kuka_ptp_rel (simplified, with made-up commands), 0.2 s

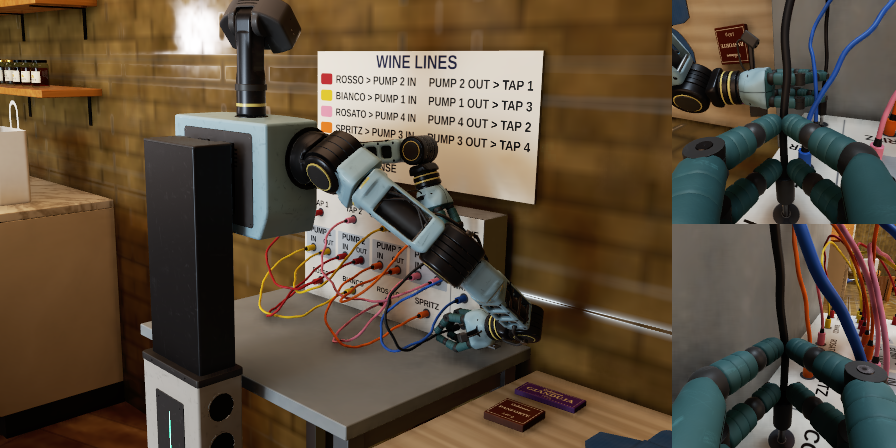R joints 29 53 -60 60 145 -75 -125, 416 -241 53, -1 94 -34, -4 34 94, 0, tips 19 -8 132, 19 9 132, -19 9 131, -19 -10 131. L joints 80 -13 -80 69 79 -76 -12, 416 -227 255, 2 -36 -93, 3 93 -36, 0, tips 19 6 132, 19 -9 132, -19 -9 132, -19 10 132. Torso joints 833. Base. Camera -906 -1302 663, 66 72 -21, 74 -68 1

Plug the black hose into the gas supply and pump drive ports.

R: PTP_REL {A1 0.09, A2 -0.10, A3 -0.01, A4 -0.18, A5 -0.04, A6 -0.08, A7 0.01}
R: GRIP(0.0)
